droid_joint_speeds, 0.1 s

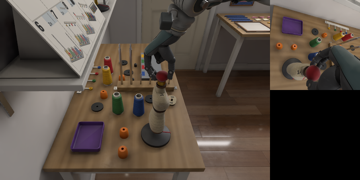R joints 120 73 -115 115 -98 82 -115, 466 -297 296, -29 12 -95, 87 -37 -31, 30, tips 15 24 124, 24 69 125, 6 69 125, -10 43 56, -22 42 51. Torso joints 738. Base. Camera 475 139 591, 13 -76 -63, -99 -16 -1

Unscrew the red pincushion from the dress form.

[-0.18, 0.07, 0.20, -0.21, 0.49, -0.39, -2.30, 0.84, 0.000, 0.000, 0.000, 0.000, 0.000, 0.000, 0.000, 0.000, 0.000, 0.000, 0.000, 0.000, 0.000, 0.000, 0.000, 0.000, 0.000, 0.000, 0.00]
